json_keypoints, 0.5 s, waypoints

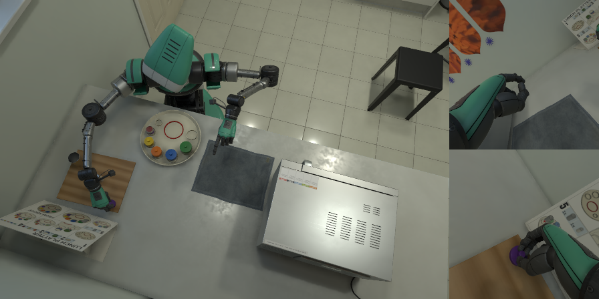R 773 -373 30, 1 -1 -100, 97 23 0, 7, tips 16 36 123, 23 59 124, 6 58 125, -10 40 64, -21 39 57. L 589 213 237, 43 -17 -88, -82 33 -47, 0, tips 33 -78 95, 29 -110 121, 5 -40 64, -10 -38 59, -22 -38 54. Base. Camera 1110 189 1522, -36 3 -93, 9 100 0
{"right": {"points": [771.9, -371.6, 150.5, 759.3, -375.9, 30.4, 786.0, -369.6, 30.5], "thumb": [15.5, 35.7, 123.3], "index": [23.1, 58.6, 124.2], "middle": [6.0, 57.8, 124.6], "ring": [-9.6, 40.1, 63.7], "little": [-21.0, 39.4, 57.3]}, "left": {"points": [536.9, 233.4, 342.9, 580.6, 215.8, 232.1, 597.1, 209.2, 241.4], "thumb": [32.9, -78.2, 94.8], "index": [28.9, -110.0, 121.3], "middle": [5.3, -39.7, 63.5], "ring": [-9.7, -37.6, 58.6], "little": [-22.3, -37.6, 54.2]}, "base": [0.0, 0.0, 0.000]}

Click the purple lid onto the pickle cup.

{"right": {"points": [743.2, -357.4, 217.7, 735.1, -361.2, 97.6, 753.9, -354.2, 97.8], "thumb": [16.1, 49.8, 118.9], "index": [22.0, 52.0, 122.1], "middle": [5.7, 50.9, 121.4], "ring": [-9.5, 40.1, 58.9], "little": [-20.6, 39.9, 53.7]}, "left": {"points": [536.9, 233.2, 343.2, 580.6, 215.6, 232.4, 597.1, 209.0, 241.7], "thumb": [33.0, -78.4, 95.4], "index": [29.0, -110.4, 121.0], "middle": [5.3, -39.8, 63.5], "ring": [-9.7, -37.7, 58.6], "little": [-22.2, -37.6, 54.2]}, "base": [-0.1, -0.4, -0.001]}
